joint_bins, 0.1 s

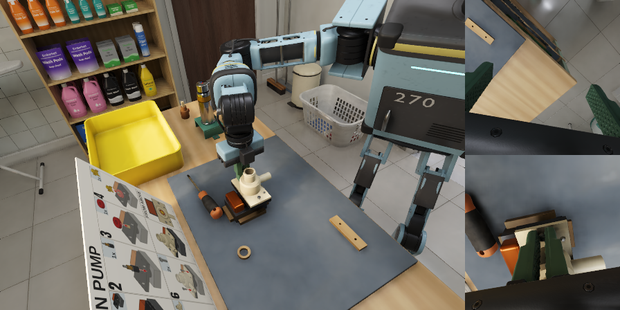R joints 103 67 -77 106 85 -91 -23, 479 -381 90, 1 0 -100, -87 49 -1, 8. L joints 153 30 -93 101 124 -99 73, 418 111 359, 0 0 -100, 0 100 0, 110. Torso joints 410. Base. Camera 909 -84 620, -60 -45 -66, -54 84 -8

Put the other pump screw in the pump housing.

128 128 128 128 128 128 128 53 128 128 128 128 128 128 128 255 128 128 128 128
